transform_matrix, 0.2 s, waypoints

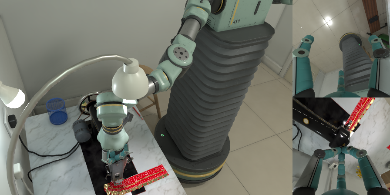R 421 -718 194, 0 1 -100, 100 9 0, 2, tips 0 -8 145, 8 4 145, -8 6 145. L 499 -29 450, 0 0 -100, 0 -100 0, 142, tips 0 82 147, 71 -41 147, -71 -41 147. Camera 893 -865 923, -65 34 -68, 41 91 7
right matrix: -0.094 0.996 0.003 0.421 0.996 0.094 0.006 -0.718 0.005 0.004 -1.000 0.194; gripper: 0.002; thumb: 0.000 -0.008 0.145; index: 0.008 0.004 0.145; middle: -0.008 0.006 0.145
left matrix: 1.000 0.000 -0.002 0.499 0.000 -1.000 0.001 -0.029 -0.002 -0.001 -1.000 0.450; gripper: 0.142; thumb: 0.000 0.082 0.147; index: 0.071 -0.041 0.147; middle: -0.071 -0.041 0.147

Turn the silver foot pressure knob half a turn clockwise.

right matrix: -0.093 0.996 -0.001 0.419 0.996 0.093 0.003 -0.720 0.003 -0.001 -1.000 0.201; gripper: 0.014; thumb: 0.000 -0.017 0.146; index: 0.014 0.008 0.146; middle: -0.014 0.009 0.145
left matrix: 1.000 0.000 0.000 0.499 0.000 -1.000 0.000 -0.030 0.000 0.000 -1.000 0.450
